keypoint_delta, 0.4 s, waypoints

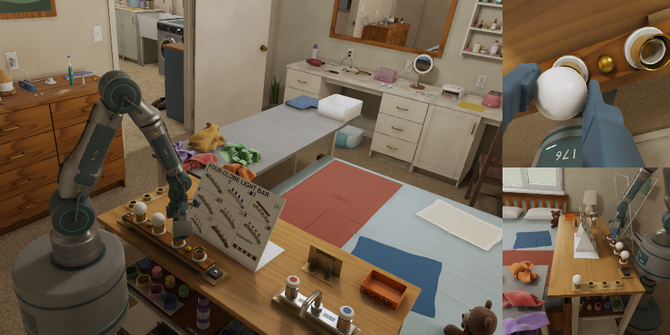R -203 959 1233, 0 100 0, 28 0 -96, 54. Base. Camera 1863, 3 46 89, 100 -7 0

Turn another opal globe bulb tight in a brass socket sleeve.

R493500498518500498486500502 B500500500
